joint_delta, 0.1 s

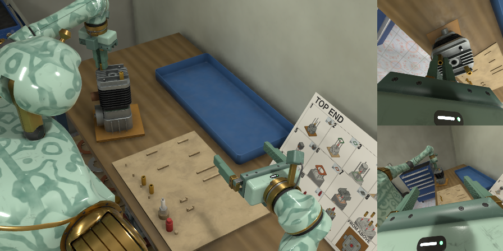R joints 25 51 5 122 -76 73 -57, 423 -200 389, 24 97 -7, 97 -24 -9, 110. L joints 77 65 -53 76 125 -132 -99, 502 511 228, 0 0 -100, 43 -90 0, 12. Torso joints 310. Base. Camera -153 -722 1109, 49 59 -64, 77 -64 -1

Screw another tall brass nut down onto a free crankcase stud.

L467489554499498471218488 B500500500
